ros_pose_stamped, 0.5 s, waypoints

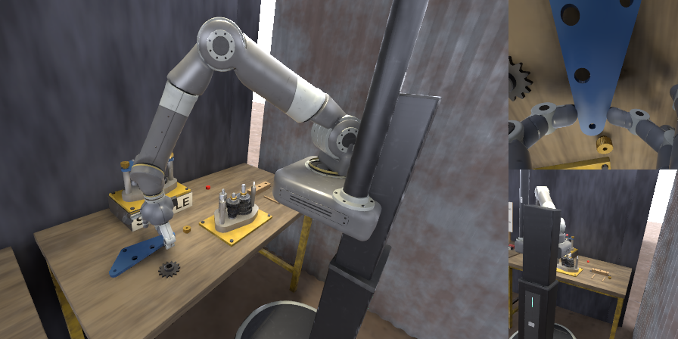R 466 326 37, 5 -15 -99, 98 -18 8, 34, tips 0 -31 159, 30 104 172, 0 27 161, -30 104 171. Base. Camera -158 665 589, 56 -74 -37, -77 -63 9
pose: {position: {x: 0.4659, y: 0.3263, z: 0.0366}, orientation: {x: 0.767, y: 0.637, z: -0.027, w: 0.075}}
gripper: {position: 0.0342}
thumb: {thumb_x: 0.0000, thumb_y: -0.0310, thumb_z: 0.1586}
index: {index_x: 0.0303, index_y: 0.1044, index_z: 0.1716}
middle: {middle_x: 0.0000, middle_y: 0.0265, middle_z: 0.1608}
ring: {ring_x: -0.0303, ring_y: 0.1044, ring_z: 0.1712}
base: {forward: 0.0000, left: 0.0000, turn_left: 0.000}

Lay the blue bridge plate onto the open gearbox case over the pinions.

pose: {position: {x: 0.4597, y: 0.2699, z: 0.0457}, orientation: {x: 0.787, y: 0.609, z: -0.046, w: 0.092}}
gripper: {position: 0.0194}
thumb: {thumb_x: 0.0000, thumb_y: -0.0165, thumb_z: 0.1516}
index: {index_x: 0.0303, index_y: 0.0999, index_z: 0.1737}
middle: {middle_x: 0.0000, middle_y: 0.0035, middle_z: 0.1488}
ring: {ring_x: -0.0303, ring_y: 0.1003, ring_z: 0.1740}
